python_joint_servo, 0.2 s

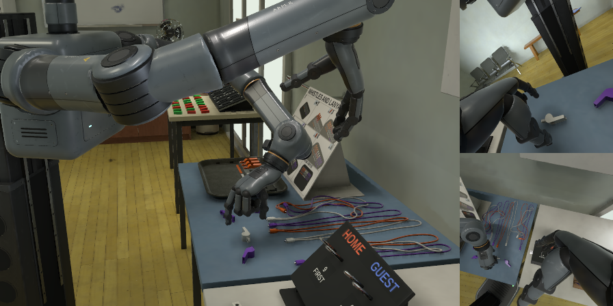R joints 79 49 -44 57 -88 107 -152, 589 -138 385, -62 24 -75, 78 15 -61, 96, tips 17 -13 122, 29 106 123, 6 107 125, -18 107 121. L joints 72 50 -97 82 -48 68 69, 440 71 63, -5 -2 -100, 74 67 -5, 51, tips 17 0 124, 28 -92 125, 6 -44 75, -13 -40 66. Torso joints 658. Base. Camera 597 -975 558, -18 94 -30, 98 18 -1
right.servo_j([1.387, 0.856, -0.763, 0.997, -1.540, 1.867, -2.649])
right.gripper.move(0.096)
right.move_thumb(0.017, -0.013, 0.122)
right.move_index(0.029, 0.106, 0.123)
right.move_middle(0.006, 0.107, 0.125)
right.move_ring(-0.018, 0.107, 0.121)
left.servo_j([1.252, 0.876, -1.686, 1.432, -0.830, 1.182, 1.201])
left.gripper.move(0.051)
left.move_thumb(0.017, 0.000, 0.124)
left.move_index(0.028, -0.092, 0.125)
left.move_middle(0.006, -0.044, 0.075)
left.move_ring(-0.013, -0.040, 0.066)
torso.move(0.658)
base.move(0.000, 0.000, 0.000)

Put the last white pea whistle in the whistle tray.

right.move_index(0.029, 0.106, 0.124)
left.servo_j([1.248, 0.871, -1.687, 1.425, -0.831, 1.180, 1.197])
left.gripper.move(0.040)
left.move_thumb(0.017, -0.011, 0.124)
left.move_index(0.027, -0.082, 0.125)
